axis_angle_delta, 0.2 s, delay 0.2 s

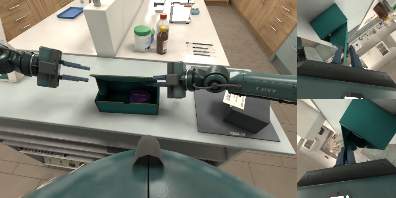R 465 -5 1018, 34 87 -36, -71 -1 -70, 7. L 462 208 1055, 20 -89 -40, 64 -19 74, 26. Base. Head 0 50. Camera 106 0 1349, 64 0 -76, 0 -100 0

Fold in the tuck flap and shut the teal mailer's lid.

right position: 0.0 0.0 -0.1; rotation: -0.83 -0.41 0.38 0.2; gripper: 0.8
left position: -0.3 -0.9 5.5; rotation: 0.76 -0.40 -0.51 25.4; gripper: 0.0
base: 0.0 0.0 0.0
